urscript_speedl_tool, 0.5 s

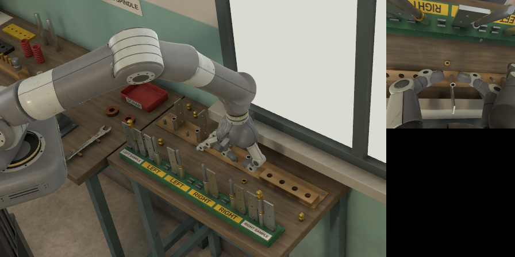R -45 1282 1306, -6 100 4, -76 -7 64, 27, tips 0 -26 158, 30 124 157, 0 24 160, -30 125 157. Camera 1365, -9 65 75, 99 14 0

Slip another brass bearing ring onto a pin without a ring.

speedl(in_tool([-0.005, -0.012, 0.087, -0.01, 0.01, -0.21]), a=5)
rq_move(210)
set_thumb([0.000, 0.000, 0.000])
set_index([0.000, 0.000, 0.000])
set_middle([0.000, 0.000, 0.000])
set_ring([0.000, 0.000, 0.000])
